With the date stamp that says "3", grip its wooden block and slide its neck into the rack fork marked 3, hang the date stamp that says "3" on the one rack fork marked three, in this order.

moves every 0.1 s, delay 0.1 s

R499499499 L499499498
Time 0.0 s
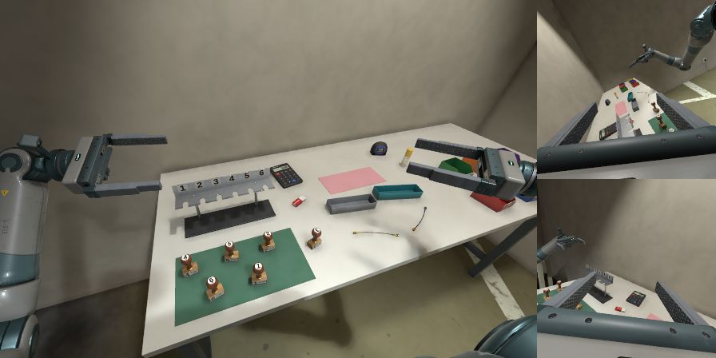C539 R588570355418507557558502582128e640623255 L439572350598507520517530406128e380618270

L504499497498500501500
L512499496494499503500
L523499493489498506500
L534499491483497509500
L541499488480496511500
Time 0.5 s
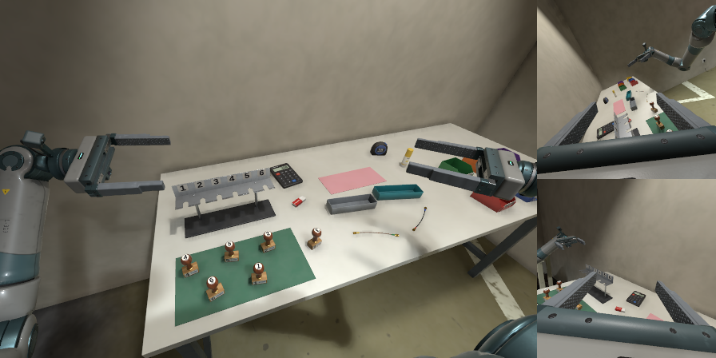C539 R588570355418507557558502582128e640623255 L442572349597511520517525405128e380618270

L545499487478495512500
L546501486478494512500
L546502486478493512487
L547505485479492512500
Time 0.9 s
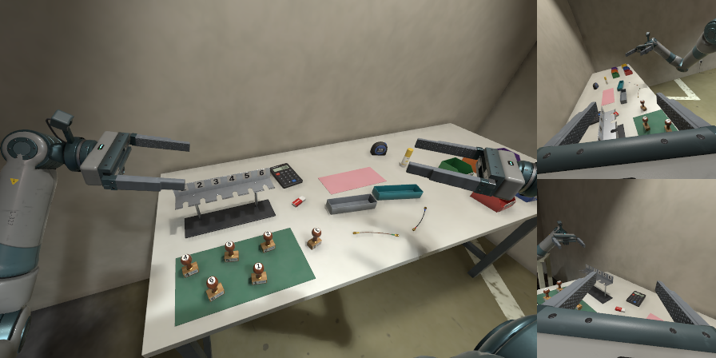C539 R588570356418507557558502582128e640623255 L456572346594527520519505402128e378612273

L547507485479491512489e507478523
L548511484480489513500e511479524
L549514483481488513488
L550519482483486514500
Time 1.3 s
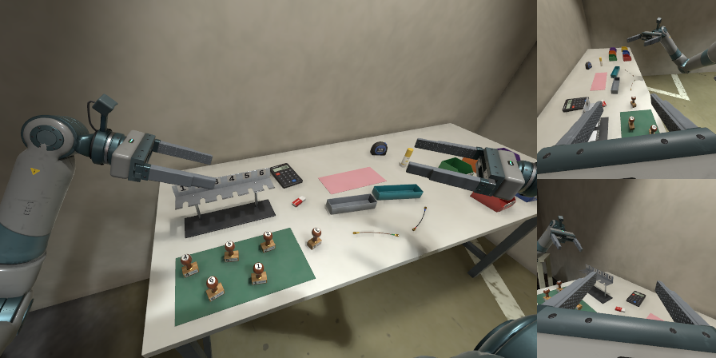C539 R588570356418507557558502582128e640623255 L471574342587544520529486405104e379605279

L551524481485485515488
L551529481488484516500
L551535481490484517488
L551541482493484518500
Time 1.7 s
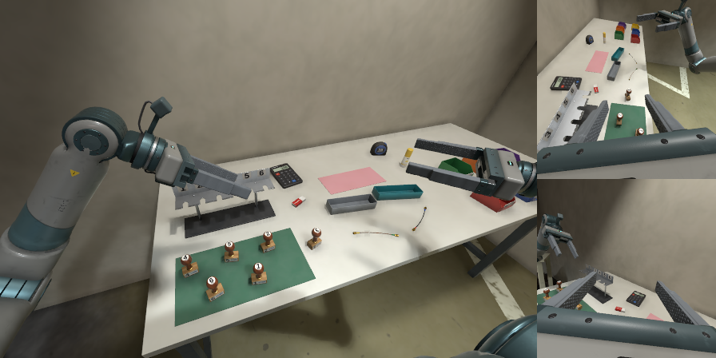C539 R587570355418507557558502582128e640623255 L488582337575562524547476415080e385599288

L550546483496484518492
L549550485499486519500
L547554488502489518500e559503525
L544556494504495517500
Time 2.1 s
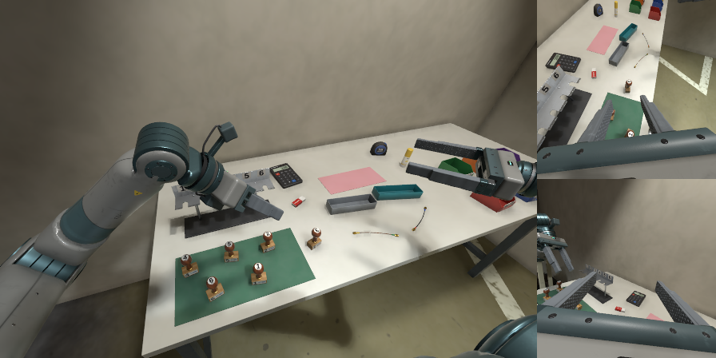C539 R587570355418507557558502582128e640623254 L504596332556577531565482426060e399595298

L542559500506501514500
R499498498 L535555508506507510500
L527548513505512506500
L516537516503513502500
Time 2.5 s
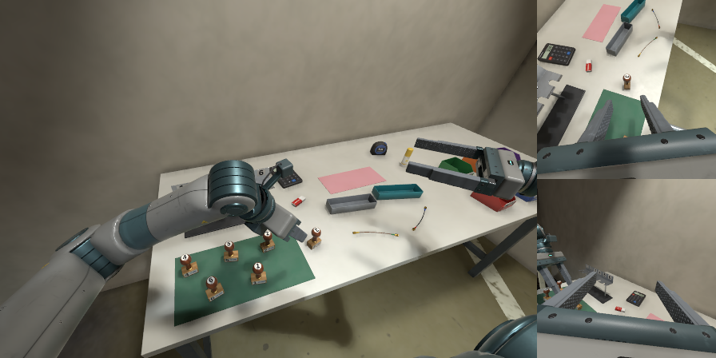C539 R587570355418507557558502582128e640623255 L517614331542583536568497427060e414598303

L509527515502512500500
L503516511501509499500
hold
hold
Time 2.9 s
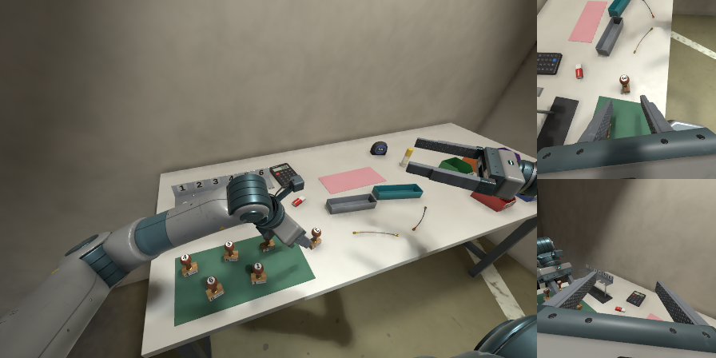C539 R587570355418507557558502582128e640623254 L522624336545583533559500419060e415602301

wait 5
L499499498
hold
hold
hold
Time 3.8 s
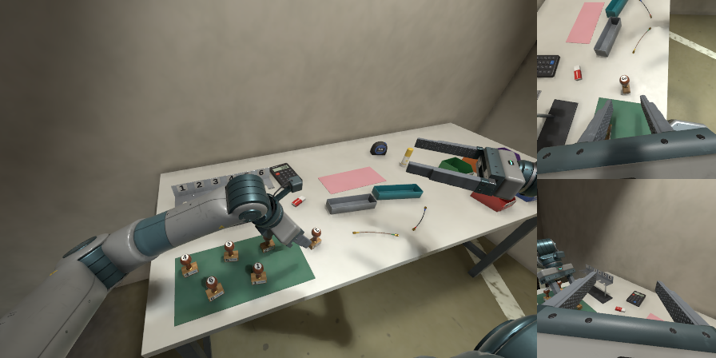C539 R587570355418507557558502582128e640623255 L522625337546583532557500418060e414602301

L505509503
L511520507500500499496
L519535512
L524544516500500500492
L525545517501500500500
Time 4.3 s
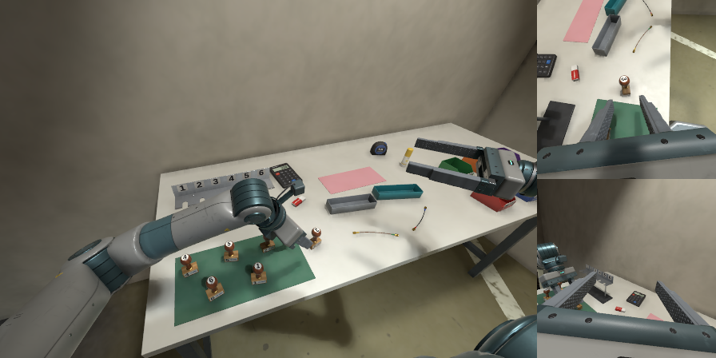C539 R587570355418507557558502582128e640623255 L525630339546583531557499418056e416605300

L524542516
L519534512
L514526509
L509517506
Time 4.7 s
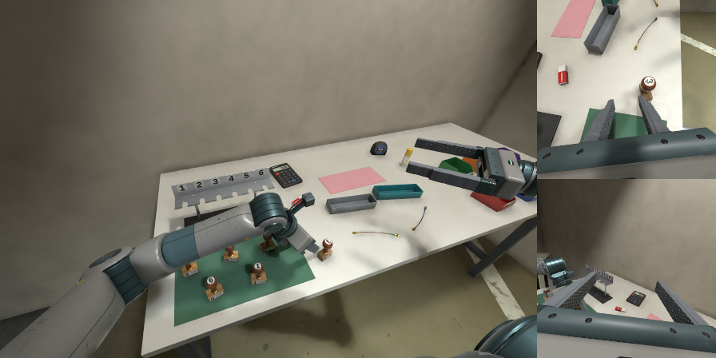C539 R587570355418507557558502582128e640623254 L533645345546583531557500418052e424612298

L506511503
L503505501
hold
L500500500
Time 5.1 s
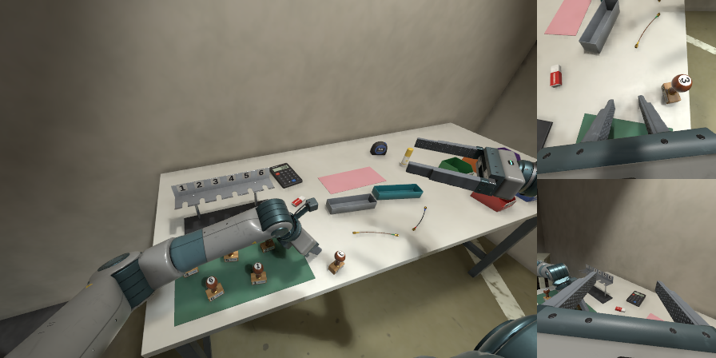C539 R587570355418507557558502582128e640623255 L535649346546583532557500418052e426613297

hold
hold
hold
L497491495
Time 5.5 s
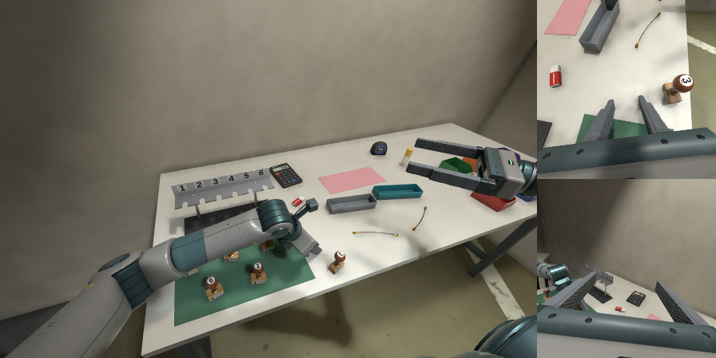C539 R587570355418507557558502582128e640623255 L535649346546583532557500418052e426613297

L494484489
L495474474
L500472458
L512480447
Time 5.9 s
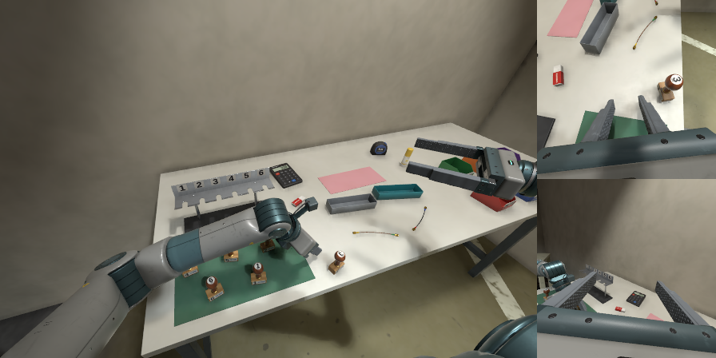C539 R587570355418507557558502582128e640623254 L534645342546583532557500418052e424612298

L523493445
L531508456
L531516472
L527519487
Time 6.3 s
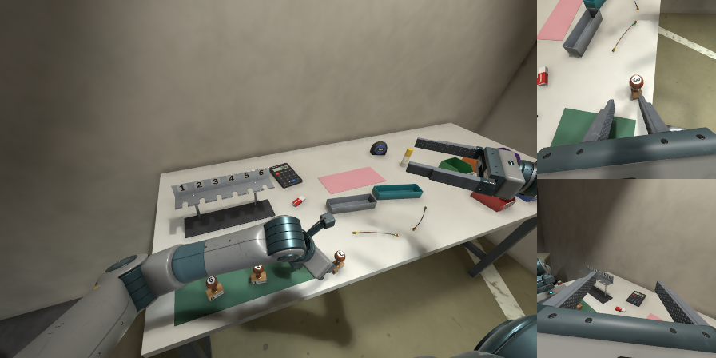C539 R587570355418507557558502582128e640623255 L541643327546583532557500418052e429614297

L520517496
L513513501
L508509501
L504505501
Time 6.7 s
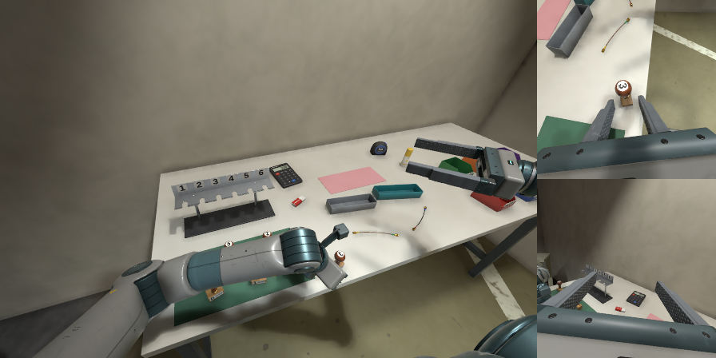C539 R587570355418507557558502582128e639623255 L547648325546583532557500418052e435618296

hold
hold
hold
L500499499500500500460
L500499499500500500460
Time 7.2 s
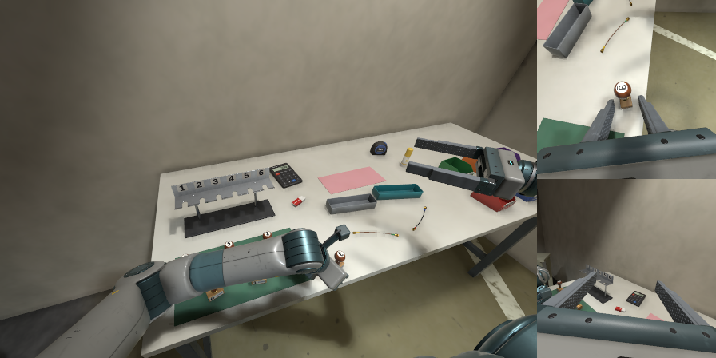C539 R587570355418507557558502582128e640623255 L548649326546583532557500418052e436618295

L500499499500500500463
hold
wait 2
L499492499
L498483499
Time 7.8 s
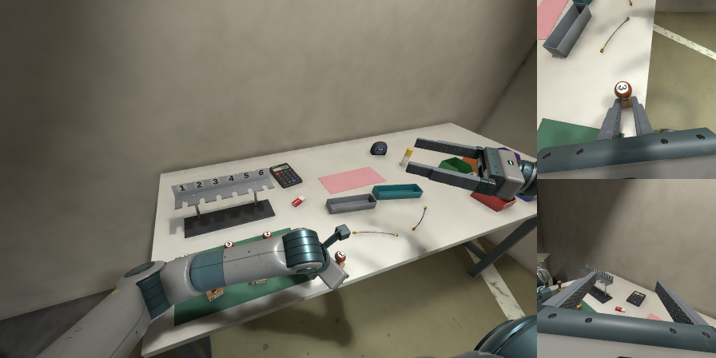C539 R587570355418507557558502582128e640623255 L548649326546583532557500418023e436618295

L496469500
L492459502500499500500
L481451505500495500500
L470448509500490500500
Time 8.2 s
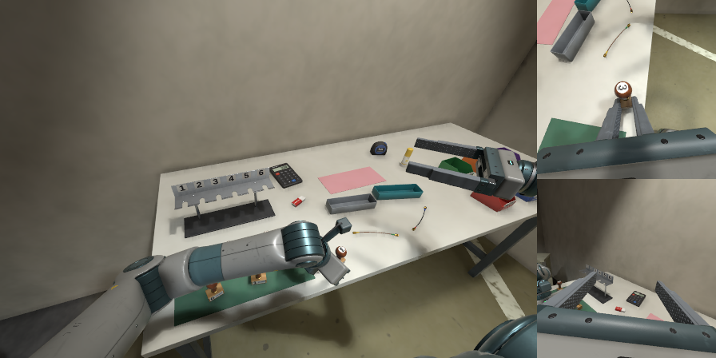C539 R587570355418507557558502582128e639623255 L547642326546583532557500418023e436615298

L461454512500483500500
L457464514500479500500
L456476514500476500500e483480508
L455483514500474500500e477470512
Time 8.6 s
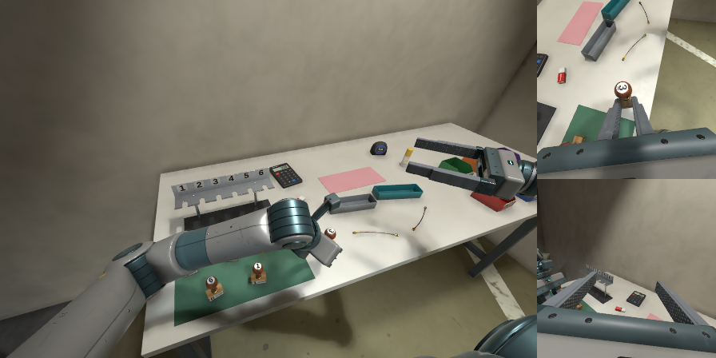C539 R587570355418507557558502582128e640623255 L537628330541583538568500427023e433608301

L454488514500473501500e472461515
L453491514500474500500e471457514
L452494514500474501500e471455513
L451495514500474500500e472453511
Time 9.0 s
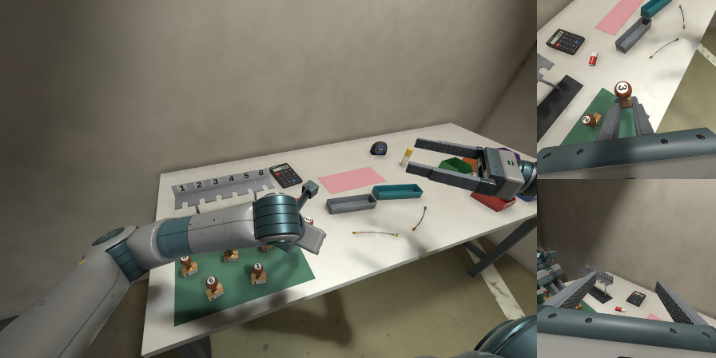C539 R587570355418507557558502582128e639623255 L523623334529583548586500449023e425598305

L450497514500474500500e473455508
L449499515500474500500e474456506
L447500515500474500500e475465502
L445502516500474501500e475466501
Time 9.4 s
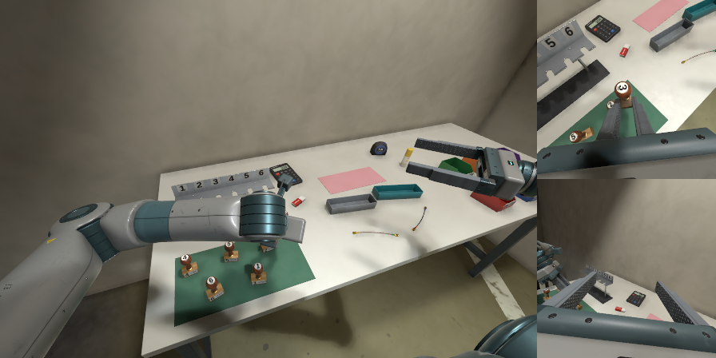C539 R587570355418507557558502582128e639623254 L506623340512583555598500479023e413581308

L443503517499474500500e474476497
L440504519500474500500e473472496
L436507521500474500500e472479493
L434509523500475501500
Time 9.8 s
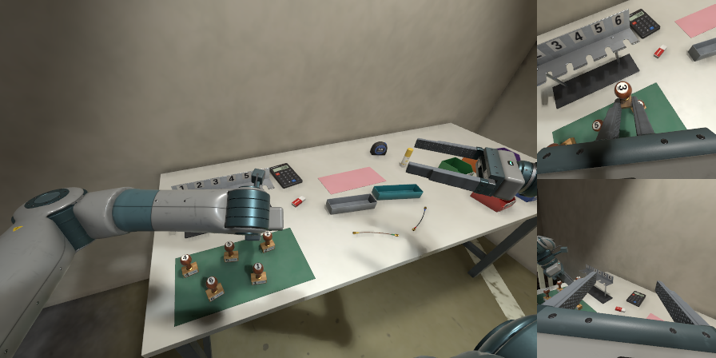C539 R587570355418507557558502582128e639623254 L490624345498583556600500504023e407575307

L439510524500479501500
L448510523500485500500
L462509521500491500500
L474507518
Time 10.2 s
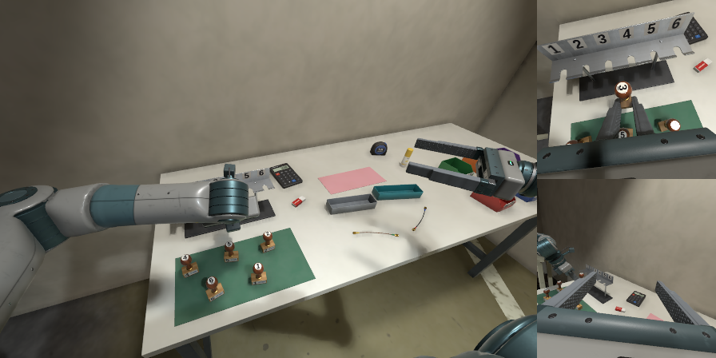C539 R587570355418507557558502582128e640623254 L471627353485583554596500527023e398572304

L486504512
hold
hold
hold
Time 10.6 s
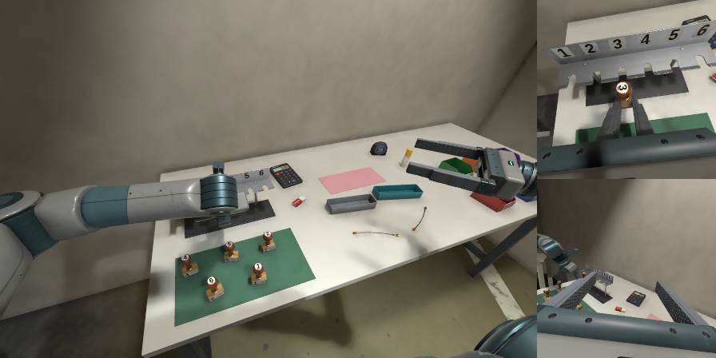C539 R587570355418507557558502582128e640623254 L465629357483583553595500531023e394573302

L499499499
hold
L499499501
L499499503
L498499507499499500500
L496499512
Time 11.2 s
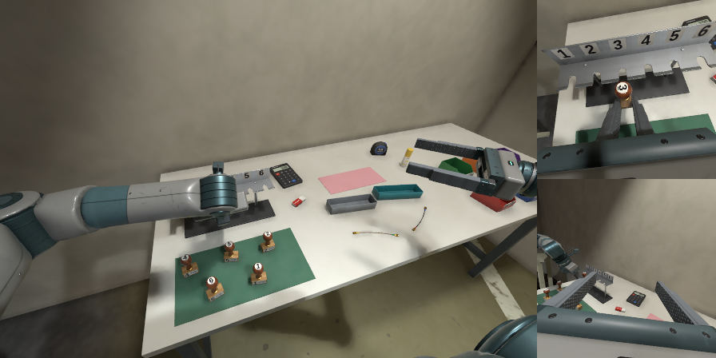C539 R587570355418507557558502582128e640623254 L465629358483583553595500531023e394573302

L495499515
L494499516
L494499515501500499500
L494499514
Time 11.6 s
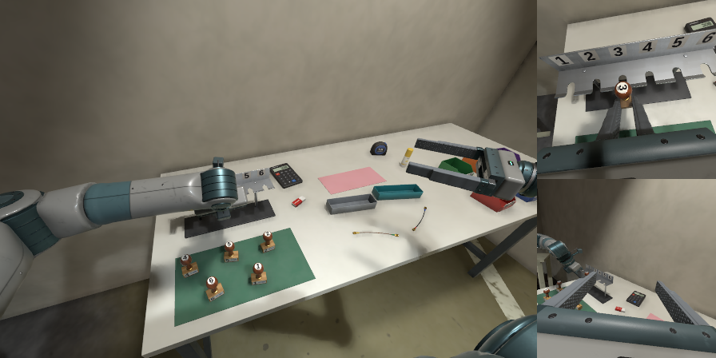C539 R587570355418507557558502582128e640623254 L463630362482584552595501532023e394573302

L495500512
L496502510
L497503507
L498503505
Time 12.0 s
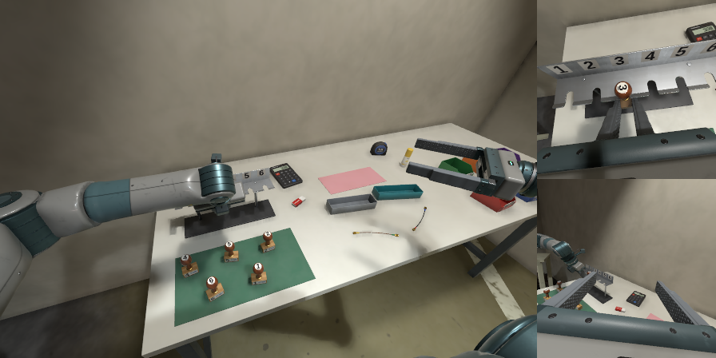C539 R587570355418507557558502582128e640623254 L462630367483584552595500532023e394573302

L498502502
hold
hold
L499499499
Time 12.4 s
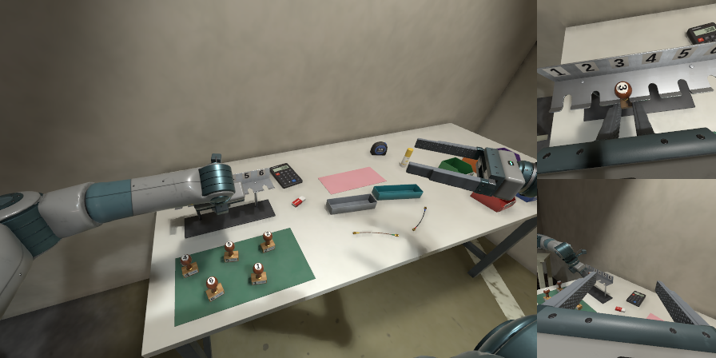C539 R587570355418507557558502582128e640623254 L461631368483583552595500532023e394574302

hold
hold
L499499499500500500532
hold
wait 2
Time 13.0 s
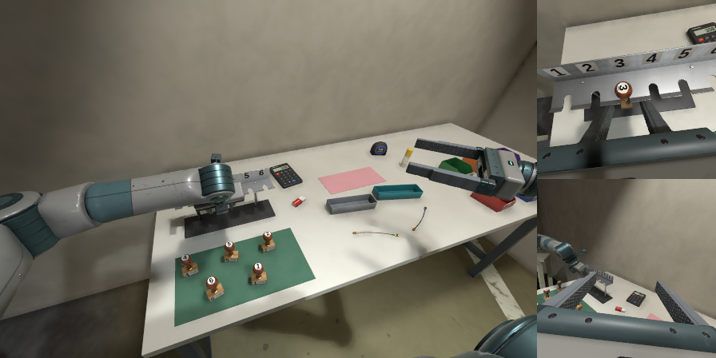C539 R587570355418507557558502582128e640623254 L461631369483583552595500532055e394574302

L501498496
L502497490
L505494482e500495501
L508489472
L511480464
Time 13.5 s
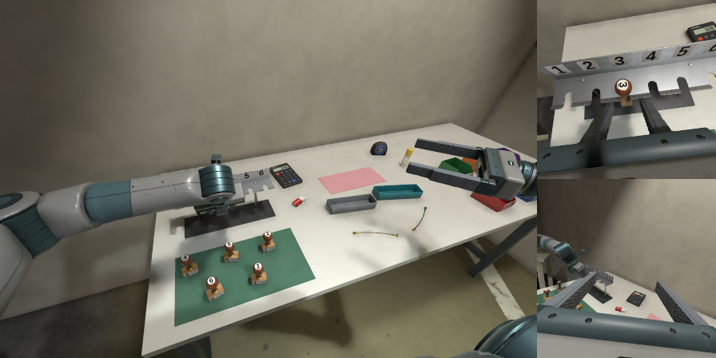C539 R587570355418507557558502582128e640623254 L462630366483583552595500532055e394573302

L514471457
L514467458e505472506
L511468463e507464507
L507475474
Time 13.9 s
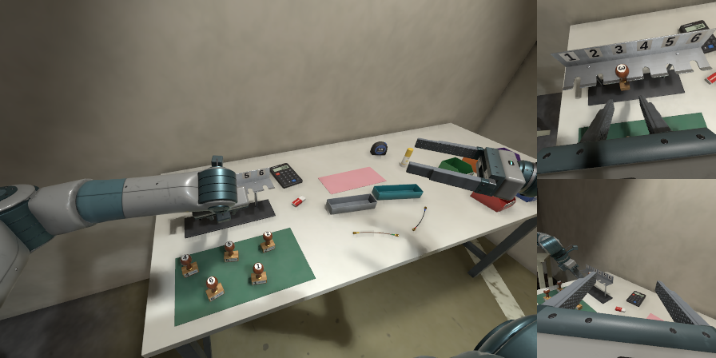C539 R587570355418507557558502582128e640623254 L466623355483583553595499532055e394569303

hold
L501493493
hold
hold
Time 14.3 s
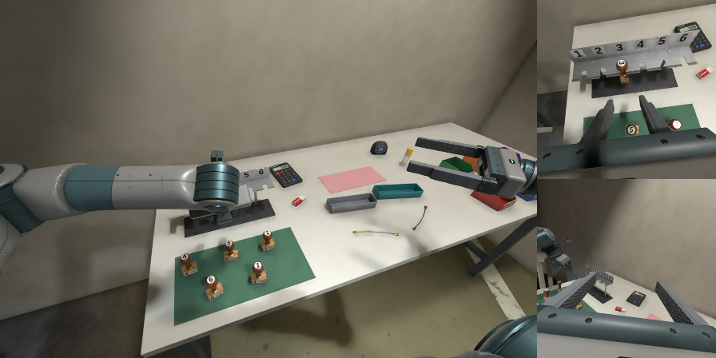C539 R587569355418507557558502582128e640623255 L468616349483583553595500532055e395561304

hold
hold
hold
hold
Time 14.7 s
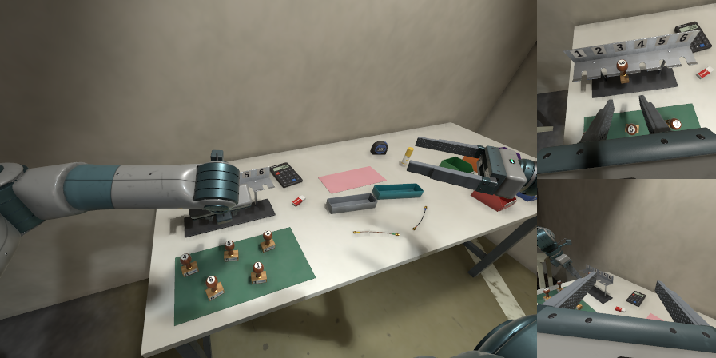C539 R587569355418507557558502582128e640623255 L468616348483583552595500532055e395560304

hold
hold
hold
hold
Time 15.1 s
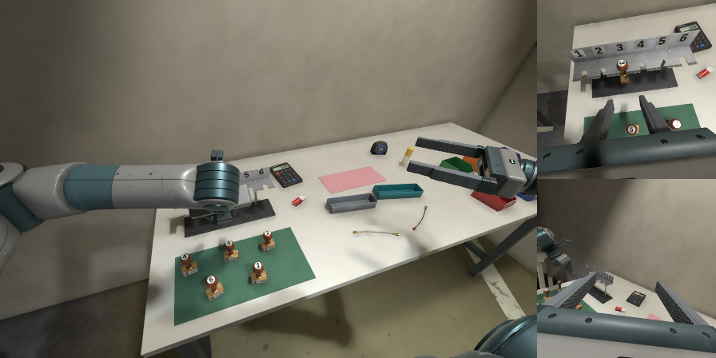C539 R587569355418507557558502582128e640623255 L468616348483583552595500532055e395560304

done
